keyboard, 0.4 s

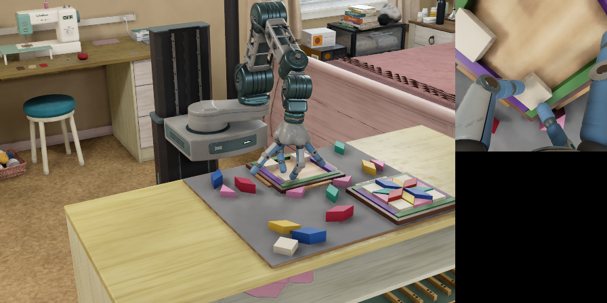R 161 774 1699, -10 99 -5, 45 0 -89, 33, tips 0 -26 157, 122 0 140, 0 26 157, -121 0 140. Base. Camera 825, -1 38 92, 100 3 0

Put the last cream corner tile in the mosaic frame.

> r4 z3 ring -1 0 -1
